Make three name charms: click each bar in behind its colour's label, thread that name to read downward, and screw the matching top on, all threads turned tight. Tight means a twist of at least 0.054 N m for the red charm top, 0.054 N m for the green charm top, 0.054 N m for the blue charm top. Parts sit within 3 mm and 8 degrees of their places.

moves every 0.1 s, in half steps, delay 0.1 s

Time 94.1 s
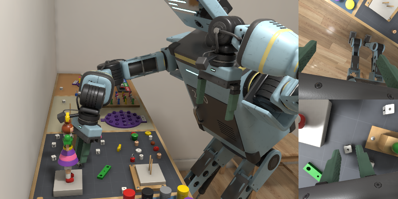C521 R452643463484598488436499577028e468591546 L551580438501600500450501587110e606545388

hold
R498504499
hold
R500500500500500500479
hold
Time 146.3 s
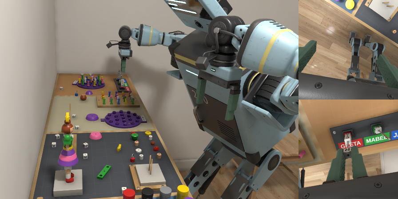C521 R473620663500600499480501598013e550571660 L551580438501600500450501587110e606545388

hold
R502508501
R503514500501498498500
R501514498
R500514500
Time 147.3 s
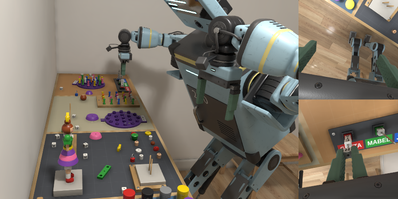C521 R474625663501600500479500598013e550572660 L551580438501600500450501587110e606545388

hold
R500504500
R500524500e497512500
R500540500
R500532500
R500514500500500500515
hold
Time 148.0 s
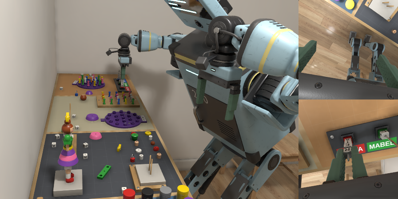C521 R474631663501600500479501598013e550574660 L551580438501600500450501587110e606545388

hold
hold
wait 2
R501464498
R499430492500498500500
R492436455499490502500e494492501
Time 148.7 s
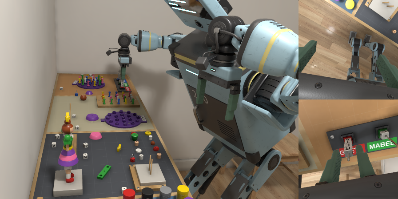C521 R474626663501600500479501598028e550572660 L551580438501600500450501587110e606545388

R481458417499484502500e479498501
R479476397499480502500e473504502
R480486393499480502500
R481490391498480503500
R484492391498478503500
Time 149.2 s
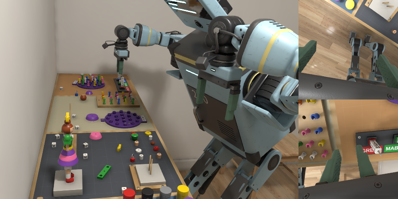C521 R469617639499600499464500593028e541571660 L551580438501600500450501587110e606545388

R485494389498478503500e442506496
R486496391498480503500
R489496390498480503500
R491496391499478502500
R492496390499478502500
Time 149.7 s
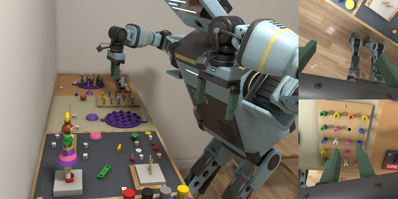C521 R465615609496600498446500584028e524571658 L551580438501600500450501587110e606545388

R495498389496480502500
R495500389496480502500
R496500391496480502500
R499500390498478503500
R500500389498478503500
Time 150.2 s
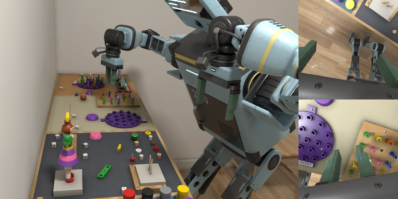C521 R463614579495600495431500572028e499571648 L551580438501600500450501587110e606545388

R503502388497480500500
R505502390497480500500e414502428
R506502391496480502500e421496416
R508502389496480502500e428494413
R509504391496478502500e434502408
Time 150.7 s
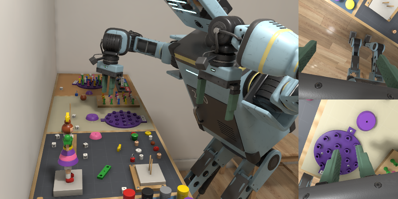C521 R464615552495600492419500559028e480572631 L551580438501600500450501587110e606545388

R512504390496478502500e441506403
R514504391496480502500e450500398
R515504393496480502500
R518508392497480500500
R519510391499480502500
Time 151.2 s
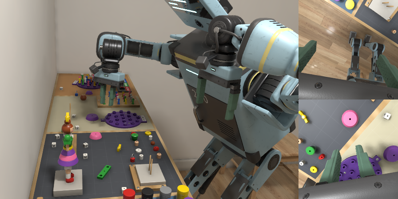C521 R467616522495599489409500541028e464571604 L551579438501600500450501587110e606544388

R522508390496478502500
R524508392496478502500e489502397
R524508394497480500500e496500398
R525508393497480500500e503502398
R528512392494478501500e511506402
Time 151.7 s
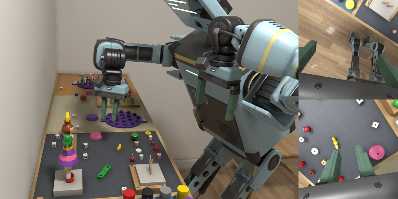C521 R473618489497599486402500521028e460573569 L551580438501600500450501587110e606545388

R530514394494478501500e517508404
R530516397496480502500e522508406
R533518396497480500500e531510402
R533518396496480499500e536510409
R533522399494480501500e542512411
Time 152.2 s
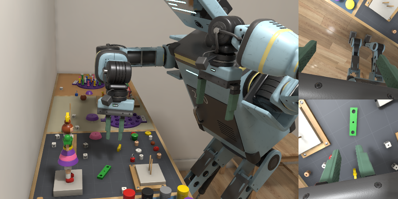C521 R481623460500599483400500501028e467575542 L551580438501600500450501587110e606545388

R535528403496480502500e548514416
R534532407497480500500e553516419
R528534425496484499500e545518439
R521532448497488500500
R508520473497492500500
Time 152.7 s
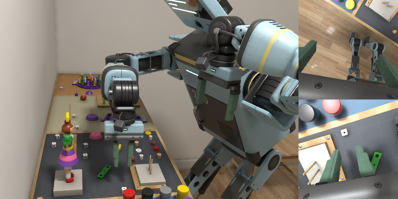C521 R490631437503598481401500484028e480579523 L551580438501600500450501587110e606545388

R502508491
hold
hold
R500520497
R501542493500502500500
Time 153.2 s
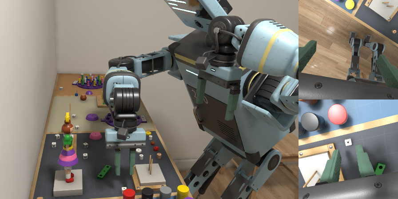C521 R490633434503598480402500481028e481580522 L551580438501600500450501587110e606545388

R502552491
R502548491
R501536493
R501524496
R500512497
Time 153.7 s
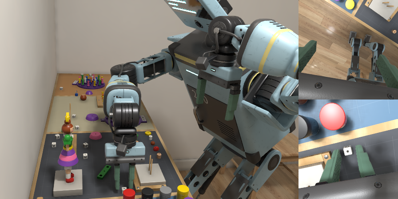C521 R490645432503598480402500482028e484587520 L551580438501600500450501587110e606545388

hold
hold
R502500501500500500479
hold
R500500500
